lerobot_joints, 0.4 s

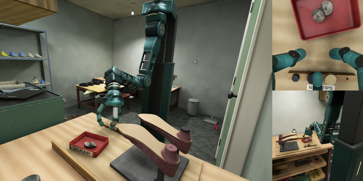R joints 15 10 100 38 -81 113, 515 -41 78, 23 -3 -97, -60 -79 -12, 47, tips 0 -32 152, 28 16 153, -27 16 152. Torso joints 622. Base. Camera 949 278 373, -89 -40 -24, -42 91 5
{"j1.pos": 14.9, "j2.pos": 10.2, "j3.pos": 100.3, "j4.pos": 38.4, "j5.pos": -80.9, "j6.pos": 113.1, "grip.pos": 32, "thumb_x.pos": 0.0, "thumb_y.pos": -31.8, "thumb_z.pos": 152.2, "index_x.pos": 27.5, "index_y.pos": 15.9, "index_z.pos": 152.7, "middle_x.pos": -27.4, "middle_y.pos": 15.8, "middle_z.pos": 152.1, "t1.pos": 622.0, "forward.pos": 0.0, "left.pos": 0.0, "turn_left.pos": 0.0}

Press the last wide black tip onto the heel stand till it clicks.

{"j1.pos": 12.5, "j2.pos": 10.2, "j3.pos": 102.9, "j4.pos": 34.2, "j5.pos": -90.6, "j6.pos": 125.6, "grip.pos": 32, "thumb_x.pos": 0.0, "thumb_y.pos": -32.2, "thumb_z.pos": 152.2, "index_x.pos": 27.7, "index_y.pos": 15.9, "index_z.pos": 152.6, "middle_x.pos": -27.5, "middle_y.pos": 15.8, "middle_z.pos": 152.0, "t1.pos": 621.9, "forward.pos": -0.1, "left.pos": 0.0, "turn_left.pos": 0.0}
